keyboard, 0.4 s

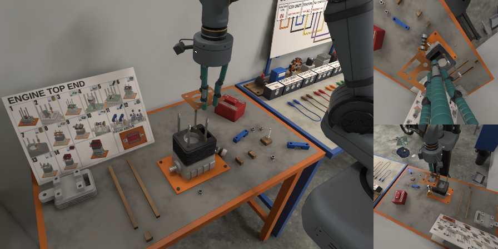R 72 417 601, 0 100 0, 50 0 -86, 29. Base. Camera 684, 1 65 76, 100 -2 0

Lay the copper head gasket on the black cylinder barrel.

> a19 f5 s56 x29
